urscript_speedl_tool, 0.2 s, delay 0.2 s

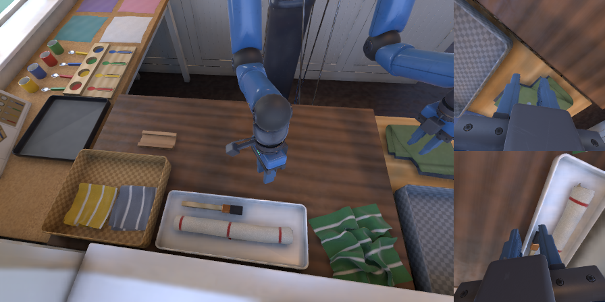R 71 578 246, 1 99 -17, 36 -16 -92, 29. L 517 582 323, 1 99 -14, -35 13 93, 29. Base. Camera 1540, -6 87 49, 100 6 0

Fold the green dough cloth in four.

speedl(in_tool([0.000, 0.000, 0.000, 0.00, 0.00, 0.00]), a=5) # right
rq_move(177) # right
speedl(in_tool([0.000, 0.000, 0.000, 0.00, 0.00, 0.00]), a=5) # left
rq_move(176) # left
set_base([0.010, 0.040, 0.04])
